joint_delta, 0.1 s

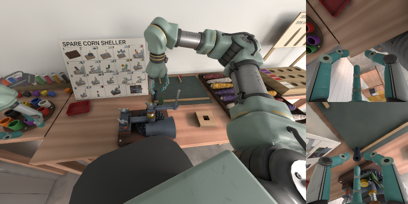R joints 103 42 -88 107 -118 119 18, 467 -194 92, 1 1 -100, -99 -15 -1, 38, tips 0 -27 147, 23 14 146, -23 13 147. L joints 123 55 -100 118 -106 118 -83, 395 267 148, 1 0 -100, -27 -96 -1, 45, tips 0 30 146, 27 -15 147, -26 -16 146. Torso joints 194. Base. Head -22 47. Camera 99 -29 429, 63 -26 -73, -37 -93 0

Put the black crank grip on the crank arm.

R491500500504496493506499t500500500i500500500m500500500 L500500500500500500500501t500500500i500500500m500500500 B500500500
